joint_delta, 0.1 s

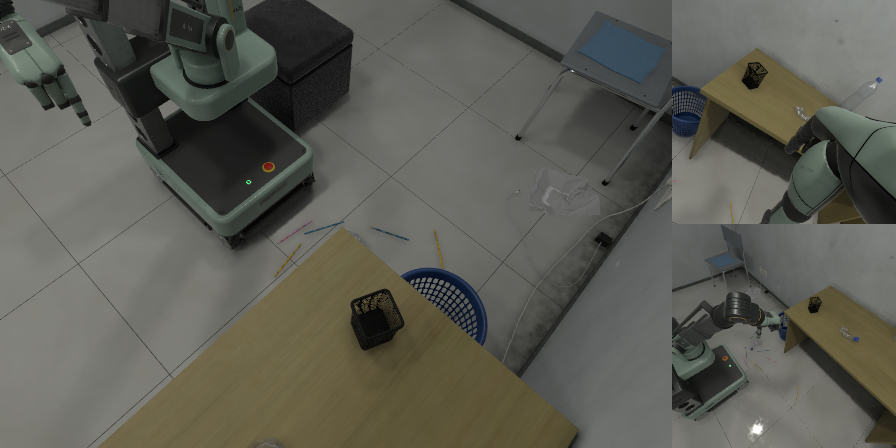R joints 63 135 168 141 34 -111 -40, 391 -439 1082, 0 1 -100, 100 -6 0, 59, tips 15 -4 125, 15 96 127, 6 44 73, -10 40 66. Torso joints 279. Camera 1054 -527 1624, -32 37 -87, 72 69 3

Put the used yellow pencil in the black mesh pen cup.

R484446484484463570511499t500501499i500499499m500500501r500501500
